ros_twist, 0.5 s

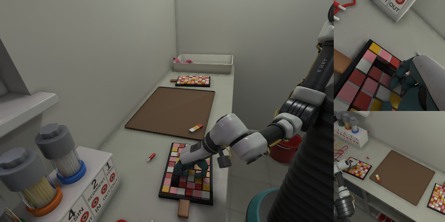R 557 -293 16, 4 3 -100, 69 -73 0, 13, tips 17 27 107, 18 64 108, 7 45 62, -10 43 56, -22 42 51. Base. Camera 814 -2 526, -45 -72 -53, -82 57 -7

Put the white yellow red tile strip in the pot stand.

twist: {linear: {x: -0.002, y: -0.004, z: 0.036}, angular: {x: 0.00, y: 0.00, z: -0.02}}
gripper: {position: 0.013}
thumb: {thumb_x: 0.000, thumb_y: 0.003, thumb_z: -0.002}
index: {index_x: -0.002, index_y: 0.001, index_z: -0.002}
middle: {middle_x: 0.000, middle_y: -0.003, middle_z: 0.021}
ring: {ring_x: 0.000, ring_y: -0.004, ring_z: 0.014}
little: {little_x: 0.001, little_y: -0.004, little_z: 0.013}
cmd_vel: {linear: {x: 0.000, y: 0.000}, angular: {z: 0.000}}
